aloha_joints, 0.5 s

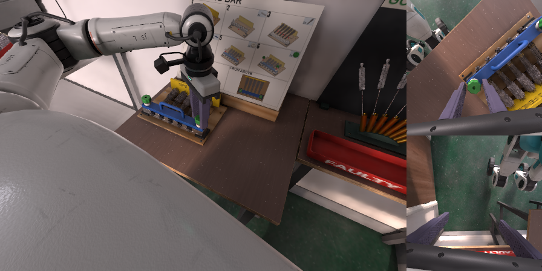R joints 117 76 -87 120 -69 112 -132, 330 -345 224, 0 0 -100, 0 100 0, 128. L joints 82 62 -78 114 -92 96 -153, 415 282 74, 0 0 -100, 41 91 0, 42. Torso joints 258. Base. Head 38 52. Camera 129 46 460, 49 38 -78, 62 -79 0
[1.430, 1.074, -1.365, 1.983, -1.598, 1.671, -2.663, 0.33, 2.041, 1.333, -1.514, 2.096, -1.198, 1.950, -2.303, 1.00, 0.258, 0.000, 0.000, 0.000, 0.663, 0.902]

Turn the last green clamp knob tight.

[1.409, 1.074, -1.338, 1.978, -1.599, 1.680, -1.892, 0.33, 2.041, 1.333, -1.514, 2.096, -1.198, 1.950, -2.303, 1.00, 0.258, 0.000, 0.000, 0.000, 0.662, 0.902]
